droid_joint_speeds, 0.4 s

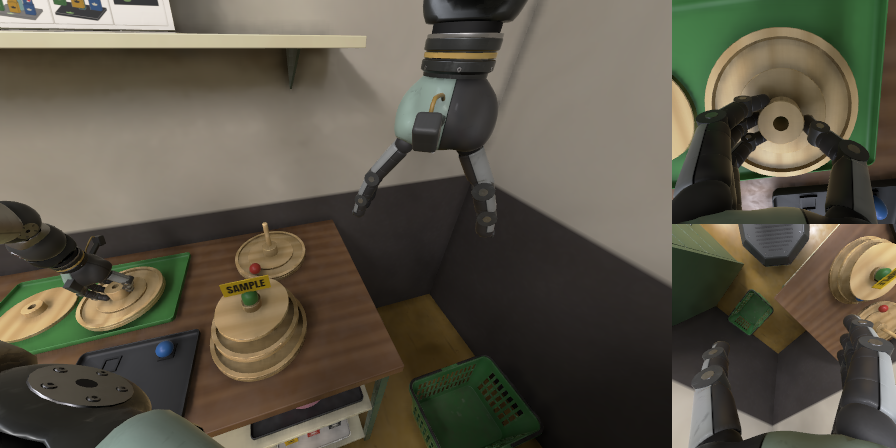R joints 157 -1 -113 85 -77 69 80, 409 49 438, 0 0 -100, 0 100 0, 126, tips 0 -75 145, 23 74 147, 0 74 147, -23 74 147. L joints 26 119 -70 92 -33 19 -156, 272 770 61, 23 13 -96, 50 -87 0, 43, tips 0 27 144, 23 -25 146, 0 -33 147, -23 -22 145. Torso joints 645. Base. Camera 132 41 606, 73 33 -60, 41 -91 0

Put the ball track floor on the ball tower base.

[0.01, -0.01, -0.01, -0.02, 0.00, 0.02, -0.02, 0.00, 0.000, 0.000, 0.000, 0.000, 0.000, 0.000, 0.000, 0.000, 0.000, 0.000, 0.000, 0.000, -0.13, 0.12, 0.55, 0.21, -0.35, 0.02, 0.12, 0.78, 0.000, 0.000, 0.000, 0.000, 0.000, 0.000, 0.000, 0.000, 0.000, 0.000, 0.000, 0.000, -0.003, 0.000, 0.000, 0.000]
